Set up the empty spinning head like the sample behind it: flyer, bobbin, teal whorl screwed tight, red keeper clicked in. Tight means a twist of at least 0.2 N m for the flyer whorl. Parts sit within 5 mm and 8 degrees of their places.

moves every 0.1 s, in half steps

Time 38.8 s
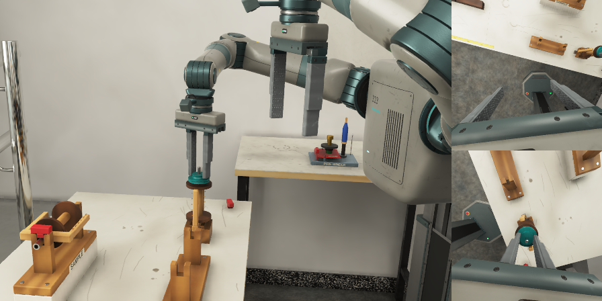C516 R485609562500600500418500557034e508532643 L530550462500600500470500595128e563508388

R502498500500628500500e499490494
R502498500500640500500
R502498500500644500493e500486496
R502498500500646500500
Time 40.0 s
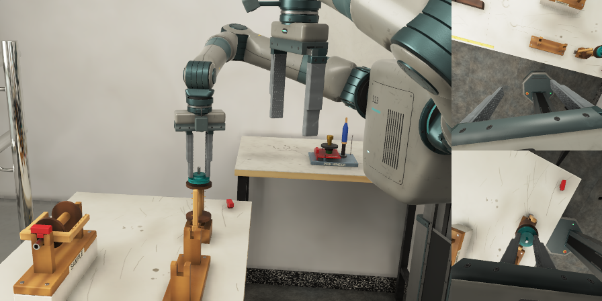C516 R485609561500600500600500509034e509525641 L530550462500600500470500595128e563508388

R504500500500646500500e501484494
R504500500500646500500
R504500500500646500500e501480492
R504500500500646500500
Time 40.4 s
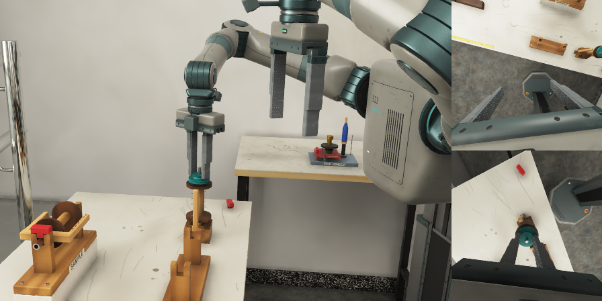C516 R485609561500600500573500432034e510523641 L530550462500600500470500595128e563508388

R502500502498646500500
R502500502498646500500e503482492
R502500502498646500500
R502500500498646500500
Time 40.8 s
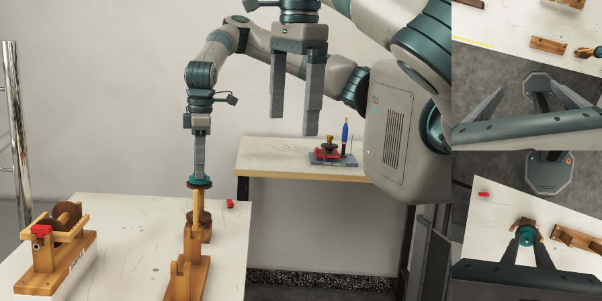C516 R485610562499600500499500400034e510519640 L530550462500600500470500595128e563508388

R502500500500646500500e501478490
R502500500500646500500
R502500500498646500500
R502500500498646500500e501478488
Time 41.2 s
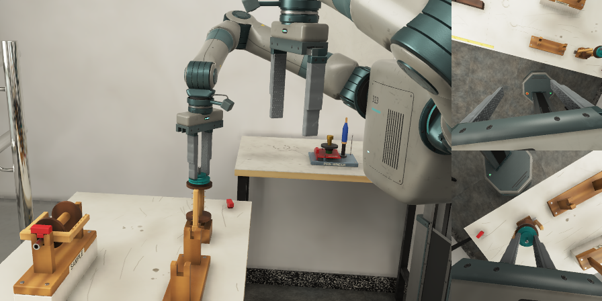C516 R485610562499600500425500434034e511516639 L530550462500600500470500595128e563508388

R502500500498644500500
R502500500500638500500
R502500500500600500500
R502500500500548500511
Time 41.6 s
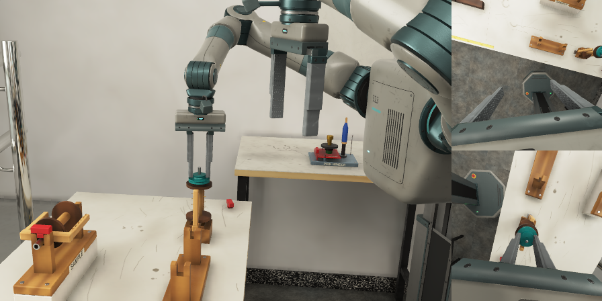C516 R485610562500600500400500497037e511512637 L530550462500600500470500595128e563508388

R502500500500474500500
R502498500500414500500e496514501
R502498500500376500500
R502496500500362500500
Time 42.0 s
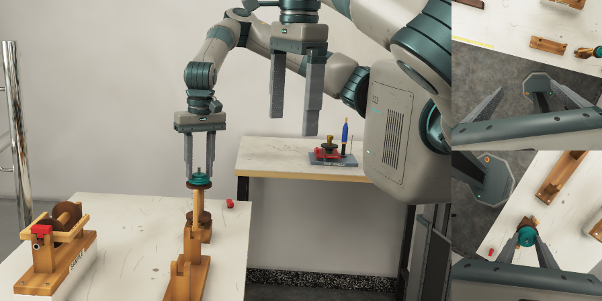C516 R485610562500600500411500454045e511514638 L530550462500600500470500595128e563508388

R502498500500356500500e493524507
R502498500500356502500
R502498500500354502500
R502498500500354502500e495522505
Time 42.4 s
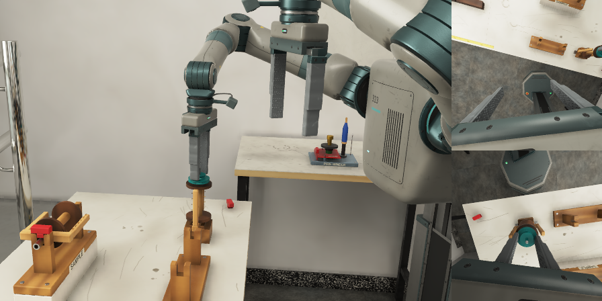C516 R485610562500600500474500403045e510518639 L530550462500600500470500595128e563508388

R502498500500354500500
R502498500500354500500
R502498500500354500500e496520503
R502500500500354500500
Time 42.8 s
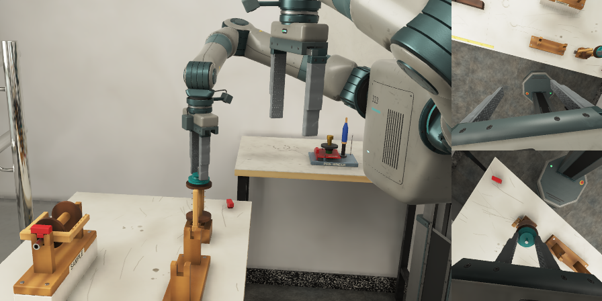C516 R485610562500600500554500416045e510521640 L530550462500600500470500595128e563508388

R502498500500354502500
R502498500500354502500e496516501
R504498500500354502500
R502498500500356500500
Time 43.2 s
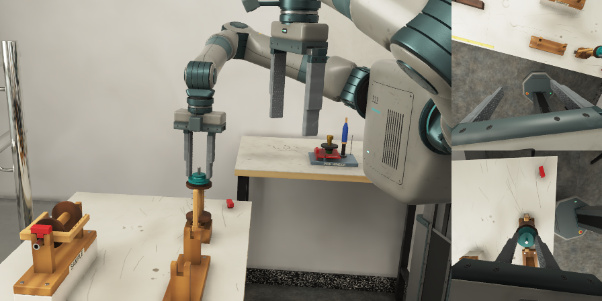C516 R485610562500600500599500484045e510524641 L530550462500600500470500595128e563508388

R502498500500356500500e494518499
R502500500502354500500
R502500500500354500500
R502498500500354500500e496516501
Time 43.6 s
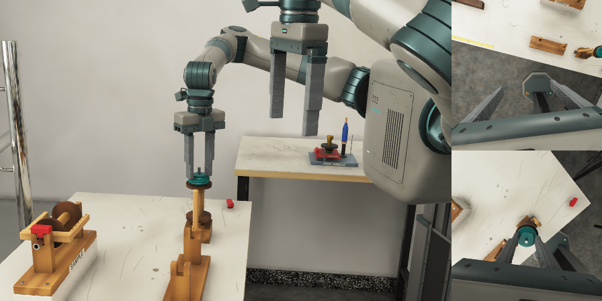C516 R485610562500600500579500562045e509527642 L530550462500600500470500595128e563508388

R502498500500354500500
R502498500500354502500
R502498500500354502500e496512498
R504498500500354500500
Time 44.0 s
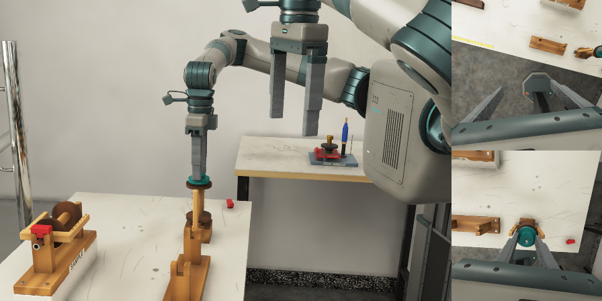C516 R485610562500600500507500600045e509530643 L530550462500600500470500595128e563508388

R502498500502354500500
R502498500502356500500e496510500
R502498500500356502500
R502498500500362502500
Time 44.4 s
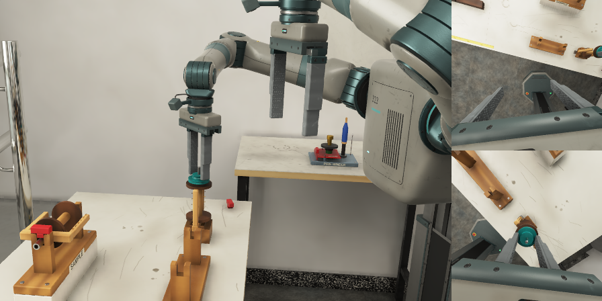C516 R485610562500600500431500573045e508531643 L530550462500600500470500595128e563508388

R504500500500400500500
hold
hold
R502498500500494500500
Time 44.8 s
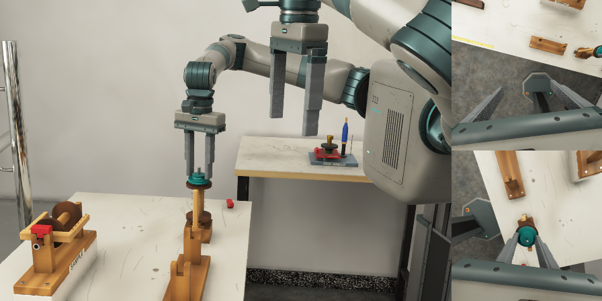C516 R485610562500600500411500546045e508533643 L530550462500600500470500595128e563508388

hold
R502498500
hold
R502498500500526502482e499492494
R502498500500570500500
